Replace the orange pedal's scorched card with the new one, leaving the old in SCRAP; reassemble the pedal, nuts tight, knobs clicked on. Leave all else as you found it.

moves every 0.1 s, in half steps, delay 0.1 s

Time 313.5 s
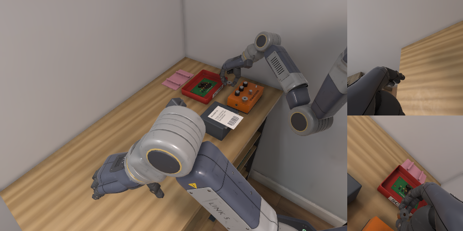C545 R551648443500600501415500553017t516531625i523562625m506563626r490543556l478542551e594628365 L470605303500600500596500473096t515512623i521394624m504394625r487393622l472396602e536614273

R602494510500496500500t500512497
R598494511
R578494509
R555494506500498500500
R530498501
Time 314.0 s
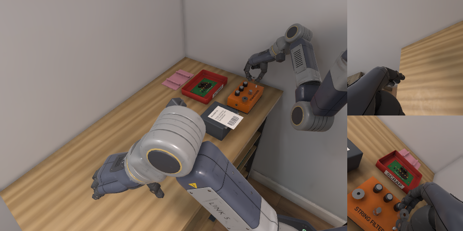C545 R576647447500600501414499551017t515531625i523562625m506563626r490543556l478542551e595628368 L470605303500600500596500473096t515512623i521394624m504394625r487393622l472396602e536614273

hold
hold
hold
hold
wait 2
R500516498t499512496i500496499m500491496
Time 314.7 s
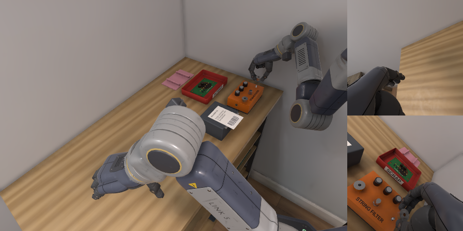C545 R580647447500600501413500550017t515531625i523562625m506563626r490543556l478542551e595628369 L470605303500600500596500473096t515512623i521394624m504394625r487393622l472396602e536614273

R500534498
R502534498
R502526498
R502518498
R502512498500500500500
